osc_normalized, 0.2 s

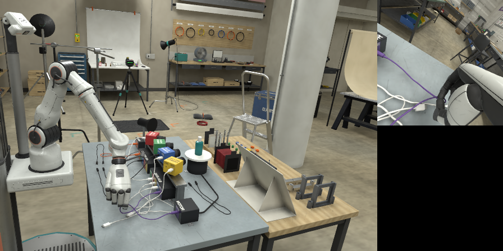R 392 -397 63, 0 1 -100, -14 -99 -1, 0, tips 25 59 154, 27 74 156, 9 62 94, -14 58 85, -30 58 76. Base. Camera 190 -1510 836, 38 87 -31, 92 -38 8

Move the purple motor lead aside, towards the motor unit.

[0.136, -0.215, 0.015, -0.011, 0.008, 0.058, 1.00, 0.000, 0.000, 0.000, 0.000, 0.000, 0.000, 0.000, 0.001, -0.015, 0.001, 0.004, -0.015, -0.003, 0.004, -0.012, 0.000, 0.000, 0.000]
